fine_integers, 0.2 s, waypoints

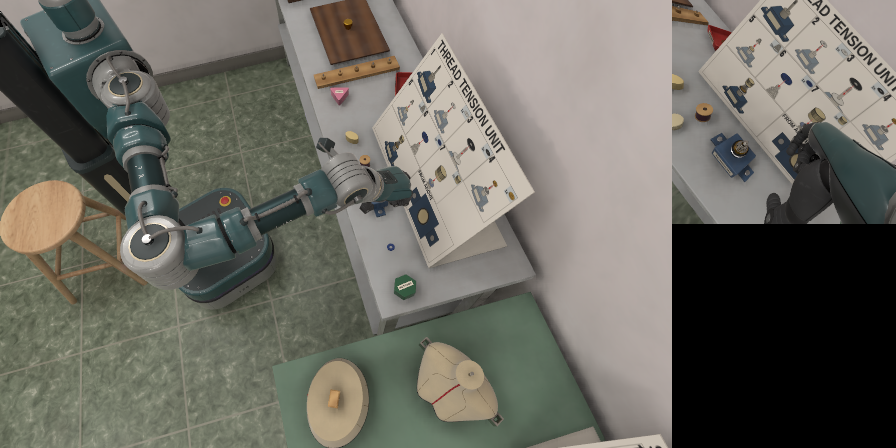R 394 -548 904, 0 0 -100, 100 -3 0, 35, tips 16 11 115, 16 79 111, 6 43 74, -10 40 66, -21 39 59. Base. Camera 82 -878 1690, 22 39 -89, 82 -57 -5
39355,-54806,90403,-22541,-21881,-74,3529,1615,1099,11475,1570,7909,11143,611,4347,7422,-995,4019,6619,-2113,3880,5913,0,0,0

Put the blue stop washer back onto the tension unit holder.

37931,-58971,90032,-22500,-22034,-77,2103,1615,2299,10575,1670,6909,10743,612,4350,7374,-999,4017,6586,-2076,3885,5837,2,3,0
